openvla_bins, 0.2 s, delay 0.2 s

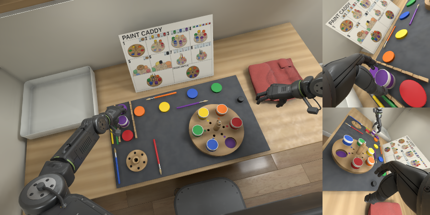R 430 -17 776, 9 40 91, -95 -24 20, 61, tips 13 2 105, 20 76 106, 5 76 105, -9 34 55, -18 33 50. L -185 53 893, 10 39 92, -29 89 -35, 60, tips 13 -3 105, 20 -75 105, 5 -74 105, -8 -34 55, -18 -33 50. Base. Camera 894, -9 -39 -91

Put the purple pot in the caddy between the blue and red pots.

128 128 128 128 128 128 194 128 128 128 128 128 128 128 128 128 128 128 128 128 128 128 129 129 130 128 128 128 148 128 126 128 128 131 128 128 130 128 128 128 128 128 128 128 128 128 128
